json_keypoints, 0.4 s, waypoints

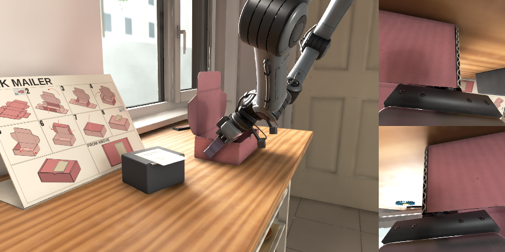R 421 -88 772, 66 1 -75, -7 100 -4, 14. L 405 133 771, 65 8 -75, -6 100 5, 14. Base. Camera 19 939 1034, 49 -85 -20, -87 -50 0
{"right": {"points": [342.1, -89.2, 862.1, 422.3, -104.9, 772.6, 420.1, -71.1, 771.1]}, "left": {"points": [326.5, 123.8, 861.6, 403.9, 150.1, 772.0, 405.9, 115.7, 770.3]}, "base": [0.0, 0.0, 0.000]}

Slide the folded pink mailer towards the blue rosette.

{"right": {"points": [340.9, -86.2, 858.9, 422.1, -101.5, 770.7, 420.2, -72.1, 768.7]}, "left": {"points": [327.0, 122.3, 859.3, 405.7, 148.5, 771.4, 407.7, 119.1, 769.3]}, "base": [58.3, 17.3, 0.000]}
